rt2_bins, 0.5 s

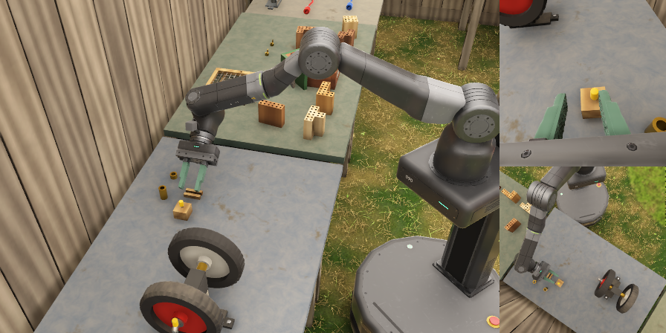R 726 -353 81, 63 57 -53, 67 -74 0, 36. Camera 1122 668 1086, -38 -65 -66, -85 52 -3

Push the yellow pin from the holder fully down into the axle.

0 134 120 120 123 135 129 172
